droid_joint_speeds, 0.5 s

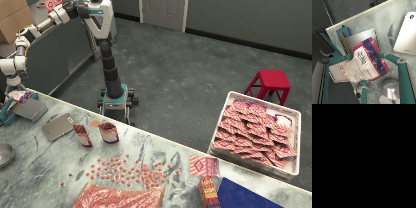R joints 69 51 -66 79 64 -100 1, 634 -488 229, -2 -22 -98, 92 37 -10, 80, tips 0 -46 200, 41 24 200, -39 23 200. Torso joints 445. Base. Camera 1644 527 1349, -66 -3 -75, -5 100 0

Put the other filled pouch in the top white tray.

[0.08, 0.02, -0.10, 0.06, -0.05, -0.03, -0.09, 0.63, 0.000, 0.000, 0.000, 0.000, 0.000, 0.000, 0.000, 0.000, 0.000, 0.000, 0.000, 0.000, 0.000]
